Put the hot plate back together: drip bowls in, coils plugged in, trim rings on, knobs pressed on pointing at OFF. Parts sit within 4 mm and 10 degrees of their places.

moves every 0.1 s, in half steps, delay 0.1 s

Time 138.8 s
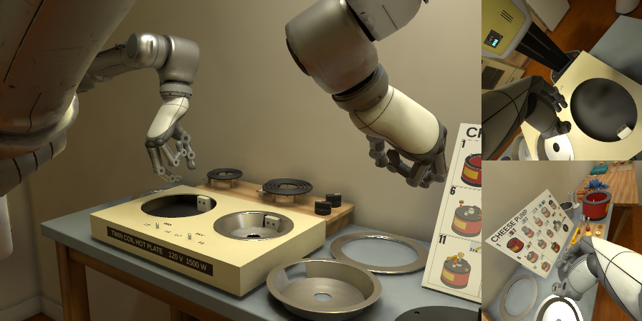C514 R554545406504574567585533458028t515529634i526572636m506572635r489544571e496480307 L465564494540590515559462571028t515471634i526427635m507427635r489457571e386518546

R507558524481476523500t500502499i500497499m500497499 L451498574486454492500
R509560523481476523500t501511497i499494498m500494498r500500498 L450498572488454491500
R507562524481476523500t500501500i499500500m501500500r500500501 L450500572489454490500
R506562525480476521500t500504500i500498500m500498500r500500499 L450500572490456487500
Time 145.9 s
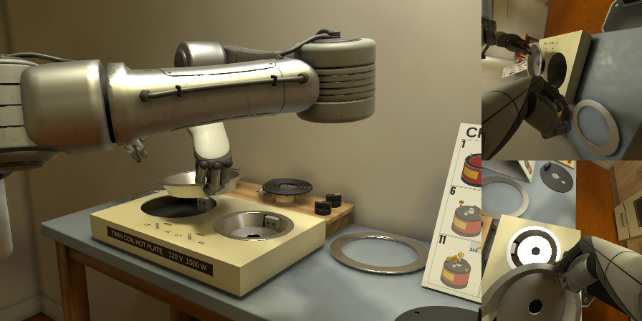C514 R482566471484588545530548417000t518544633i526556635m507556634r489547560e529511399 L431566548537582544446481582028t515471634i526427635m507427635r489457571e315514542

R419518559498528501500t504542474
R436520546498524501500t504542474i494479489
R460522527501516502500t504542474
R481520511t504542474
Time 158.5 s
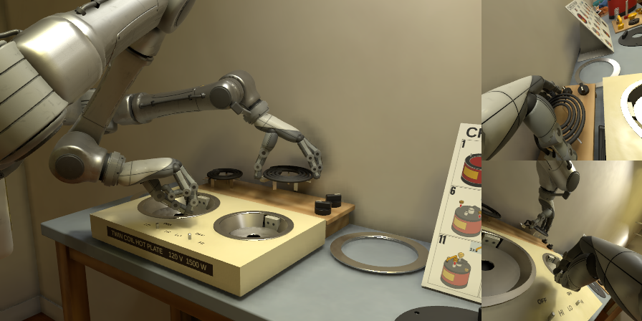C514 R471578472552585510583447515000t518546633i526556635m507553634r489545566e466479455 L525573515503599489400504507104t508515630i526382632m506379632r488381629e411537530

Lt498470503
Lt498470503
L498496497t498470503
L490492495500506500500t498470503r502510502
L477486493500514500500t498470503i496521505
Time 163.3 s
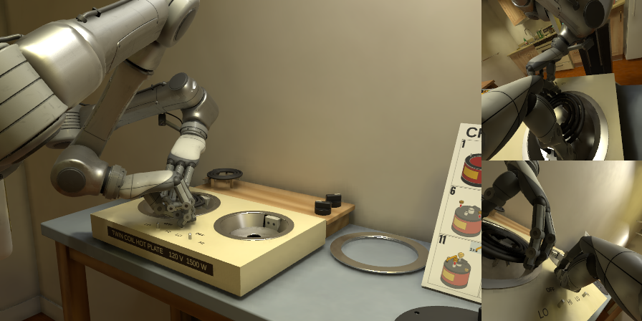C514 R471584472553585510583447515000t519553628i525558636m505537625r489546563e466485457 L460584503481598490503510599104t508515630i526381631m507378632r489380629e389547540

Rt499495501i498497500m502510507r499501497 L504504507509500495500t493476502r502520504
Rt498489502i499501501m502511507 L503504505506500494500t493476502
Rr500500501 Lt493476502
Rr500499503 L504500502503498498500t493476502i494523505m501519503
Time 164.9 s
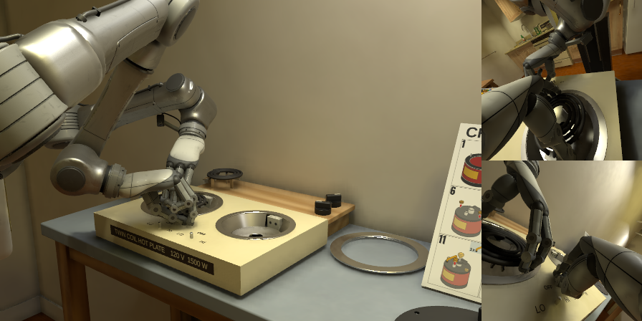C514 R471584472553585510583447515000t518542629i525552635m506552635r490543571e466484457 L460585504484599494503507600104t508516630i525382632m507379632r489382630e388548541

Rt507533481i493480488m498482487r500500497 L501496497497500499500t493476502
Rt506527485i492481490m497484491r500500497 L501496497t493476502
Rt503516491i494482492m499495500r500500497 Lt493476502
Rt502507495i495485493m500503504r500500497 Lt493476502
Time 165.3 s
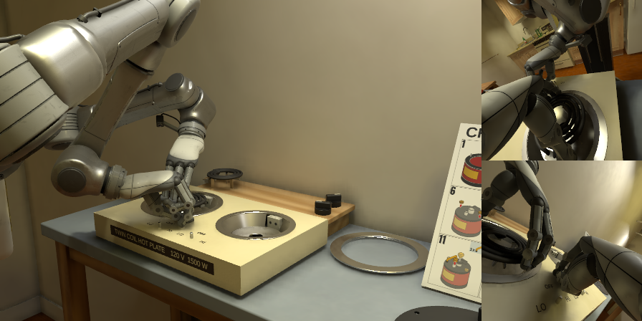C514 R472584472553585510583447515000t519550627i526554635m505536624r490543567e466485457 L460584504485599492503509600104t508516630i525382632m507379632r489382630e387548541

Rt500500499i497489496m501507506r500500497 Lt493476502i495520505
Rt499494501i500493498m502510507r500501497 Lt493476502
Rt498487503i503498500m502513509r500501497 L501498495t493476502
Rt497486503i501500500r500501497 L503496493t493476502
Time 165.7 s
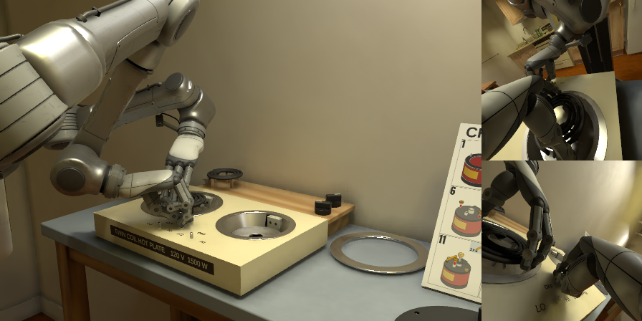C514 R471584472552585510583447515000t518545628i526552635m505537626r490544564e466484457 L460584504485599492503509600104t508516630i525382632m507379632r489382630e387548541

Rr499502499 Lt493476502
Rt499493502i499499499m501509506r499501502 Lt493476502
Rt499494503i499498499r500500505 L502498499t493475502
Ri499498499r500499505 L504498502t493475502
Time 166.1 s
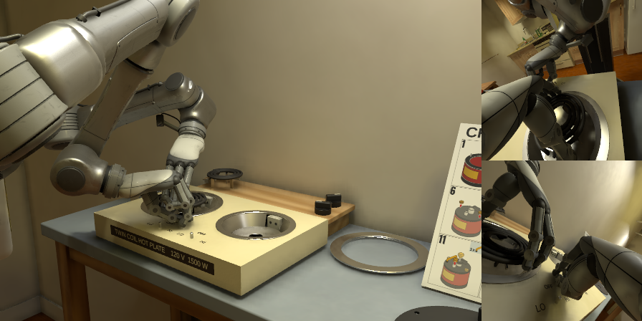C514 R471584472552585510583447515000t518542628i527552635m505540628r489546562e466484457 L461584503485599492503509600104t508516630i525382632m507379632r489382630e388548541

Ri499498499r500499504 L507498503t493476502
Rt499494503i499497499 L505496501t493476502
L503496501t493475502
Rt499495503 Lt493475502m502517502
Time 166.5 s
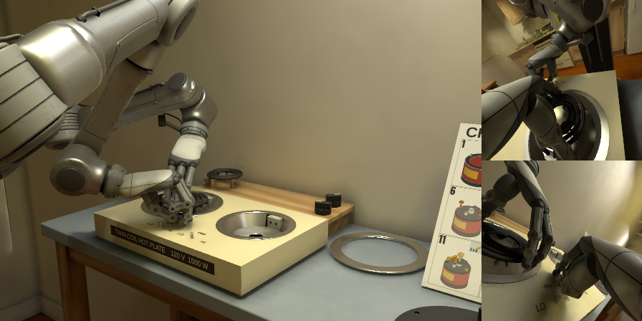C514 R471584472552585510583447515000t518543629i526552635m505540628r489544567e466484457 L461584504485599492503509600104t508516630i525382632m507379632r489382630e389548540

Lt493475502
Ri498496499 Lt493475502
Rt498495503 Lt493475502
Rt498495503 L503496501501500497500t493475502
L505496504t493475502
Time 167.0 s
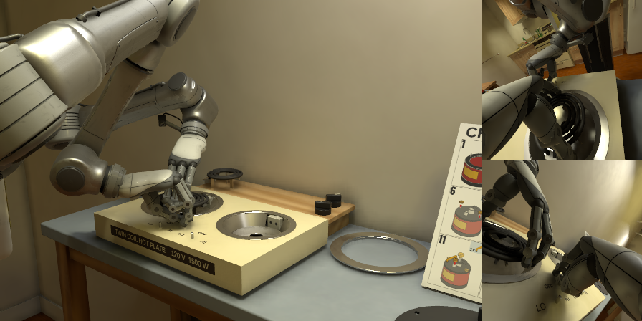C514 R471584472552585510583447515000t518544630i526553635m505542629r489544567e466484457 L462584504485599492503509600104t508516630i525382632m507379632r489382630e389548540

Rt498494502 L506498506502502496500t493475502
Rt498494502 L505500504t493475502
Rt498494502 L502500499505500497500t493475502
Rt498494502 L501500497507498496500t493476502
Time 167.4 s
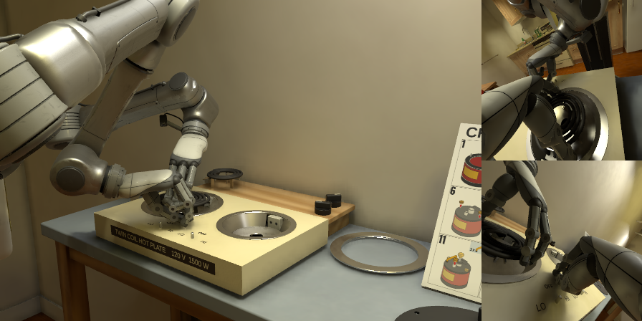C514 R471584472552585510583447515000t518545631i526553635m506542630r489544567e466484457 L462584506487599492505508600104t508516630i525382632m507379632r489382630e389548540

Rt498494502 Lt493476502
Rt498494502 L500498500t493476502m502518502r502519504
Rt498494502 Lt493476502
Rt498494502 Lt493476502
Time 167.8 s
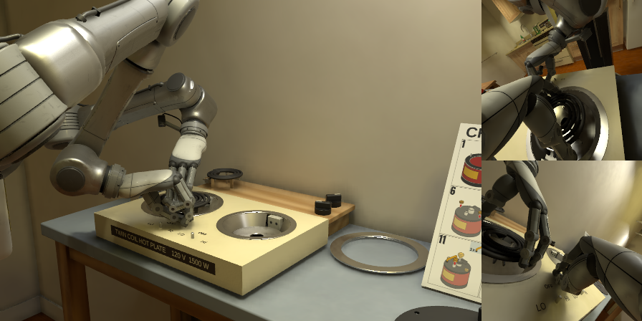C514 R471584472553585510583447515000t518545631i526553635m506542630r489544567e466484457 L462585505489599495504506600104t508516630i525382632m507379632r489382630e388548540

Rt498494502 Lt493480502i495517504m503515502r502516504
Rt498494502 Lt494486501i495513503m503512502r501513503
Rt498494502 Lt496490501i494510503m503511502r501511503
Rt498494502 L501498497504500500500t496493500i495508502m502510501r501510503
Rt498494502 L501500497t497495500i496507502m502509501r501509502
Rt498494502 L502500499506500499500t497496500i497506502m501508501r501508502
Rt498494502 L500500500507500500500t498497500i498505502m501507502
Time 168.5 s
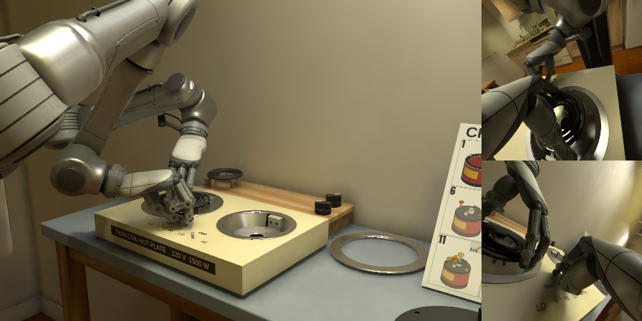C514 R471584472553585510583447515000t518545631i526553635m506542630r489544567e466484457 L463585505489599496504505600104t508517629i525382632m507379632r489382630e388548540

Rt498494502 L500500500t498497500m501506502r500506502
Rt498494502 Lt498497500
Rt498494502 Lt498498500i498504501
Rt498494502 Lt498498500m500506501
Rt498494502 Lt498495501i498506502m500508501r500507502
Rt498494502 Lt498483504i498512504m500511502r500509502
Rt498494502 Lt498471505i498519505m500514502r501510502
R501508497t498494502 Lt498468505i498521505m500516502r501511502
R500514496t498494502 Lt498468504
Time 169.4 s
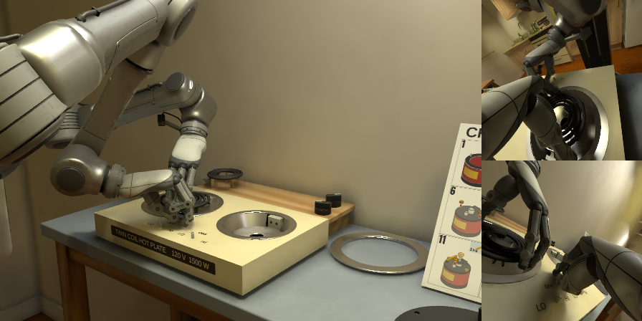C514 R471584472553584510583446515000t518545631i526553635m506542630r489544567e466484457 L462585505489599497504503600104t508517629i525382632m507380632r489382630e389547540

R500520496t498493502 L506502506t498469504
R500524496t498493502 L512504512t498469504m501516502r501510502e511492498
R499530494t498492503 L516504518t498470504e511490498
R500536493t498492503 L522506524t498471503i496523505m500519502r500512503
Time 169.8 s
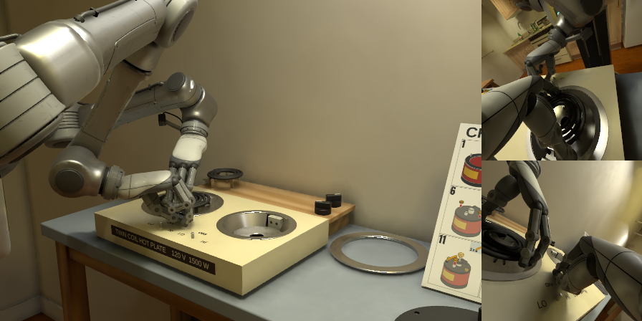C514 R471584472553584510583446515000t518547630i527554636m506546630r489544567e465485458 L463585506489599498505503600104t508515630i526381632m507378632r489381629e389547540

R502536492t498491503e511534507 L524506528t500469503i497524506m499517503r499509502
R504534491498500504500e515536505 L526508527t499470503
Re512530504 Lt499472502r498511503
L515506517t499473502r498511503
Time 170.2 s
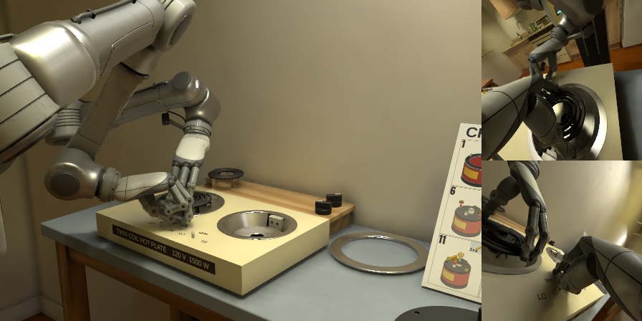C514 R469585471554584510582445515000t519548629i527555636m506551632r489544567e466487458 L465585508489599498506502600104t509509631i530375629m509373630r490375626e392546539

R509534499 L504504507t499473502
R513532502 L497502495t499473502r499511503
R514524503 L490502487t499472503r499509503
R515514505 L485500483t500471503i496524507m499518504r500506502
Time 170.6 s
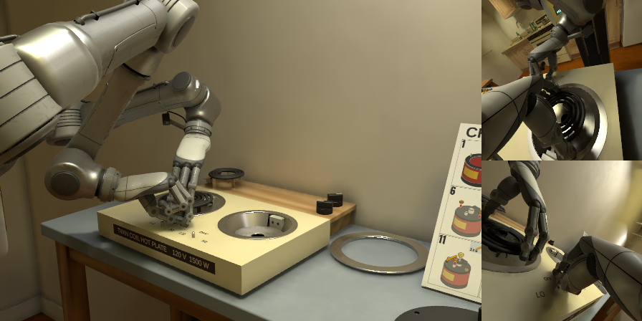C514 R470585471554584510582445515000t519548629i527555636m506551632r489544567e467488458 L465585508489599499506502600104t509512631i528378630m508375631r489377627e391546540

R510506505 L484500482t500469503i497521505m500515502
R505500501 L485502483t500467504m501513502
Lt500466504i499517504
R501502497t498494502 Lt499465504
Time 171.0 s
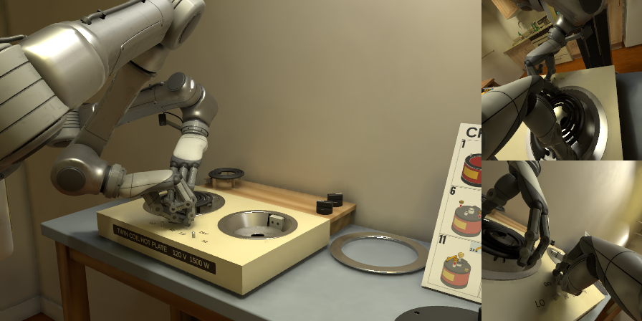C514 R471584472552585509583447516000t518545630i526553635m506547633r489544567e468485457 L463585506489599498504503600104t508516629i525383632m505380632r488381628e388547541

Rt498494502 Lt499465504i500516504
Rt498495502i498496498m500503500 L493502488t499465504r500503501
Rt498495502i498498499m500504501 L494502490t499475504i500511504m502508502r500502501
Rt498496502m500503501 L500500496t500493502i500503501m501503501r500501500
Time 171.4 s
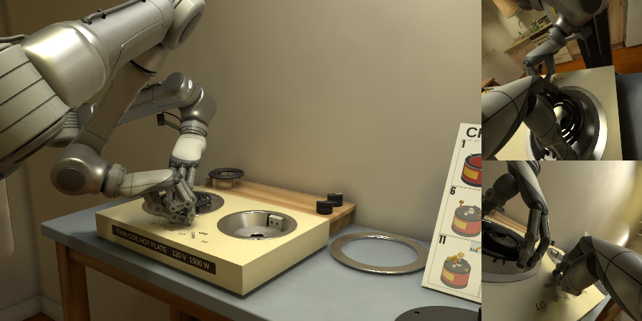C514 R471584472552585509583447515000t518545630i526553635m506548632r489544567e468485457 L462585506489599498503502600104t508516630i526383632m505379632r488381628e388547541

Rt498497502i498497499m500502501r500500499 L502496499t500501500i499500500m500501500r501500500
Rt498498501i499495498m500501500 L502496499t500502499i499501500m500501500r500500499
Rt499499501 Lt500501499i499500500m500500499r500499499
Rt499500500i499494497m500500499r500500499 Lt500501499i499500499
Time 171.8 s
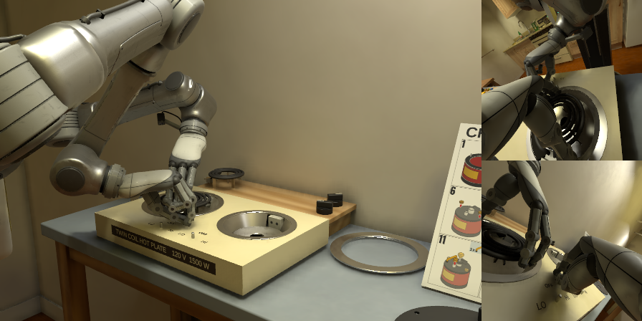C514 R471584472552585510583447515000t518546631i525555636m506549633r489544567e468486457 L463584506489599498504502600104t508518629i526381632m505378632r488379627e388546541

Rt499501500i498494497 Lt500503497i499497497m500497497r500496498
Rt498492503i499498499m501503502r500501497 Lt499506497i499494495m501495495r500494496
Rt498490503m501504503 Li499493495m502496495r500495497
Rt498491502m500503502r500500499 Lt500503499i500496497m501499498r501498498
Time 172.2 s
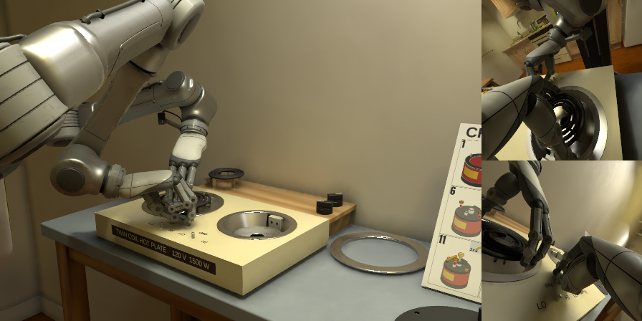C514 R471584472552585509583447515000t518546630i526555635m506550633r489545565e468486457 L463584506489599499504502600104t507522627i525377628m505374627r488374624e389546541

R501500497t501504498i497491496m499497498 L499498498i500499500m501501501
R501494497t501505497m499496497 L499490498
R501484497t501506498r500500501 L501480497
R501476497t500498501i499496499m500502501r500501497 L500466496
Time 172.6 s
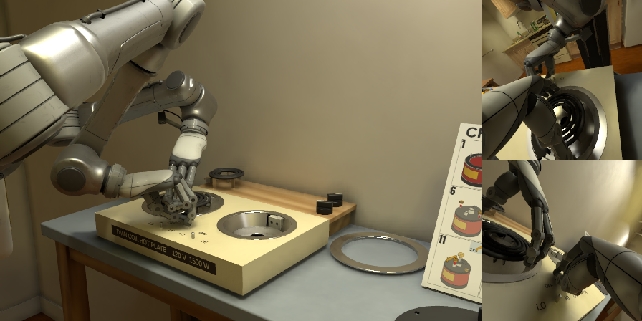C514 R471583472552585509583447515000t518546630i525554635m505548631r489545564e468484457 L463583506489599498504502600104t507522626i525374627m506374627r489374623e389545541

R500474496t498489503i500500501m501506503 L501458497500498500500t500498501i500502502m500503502r500501501
R498476497r500501498 L506452506500490500500t501495503i500505504m500506504r500505504
R499482498r500500501 L511454519500478500500i500506504r500508506
Rt501506498i499495497m500497498r500499503 L521468534500462500500t500497501i500508504m500506503r500505503
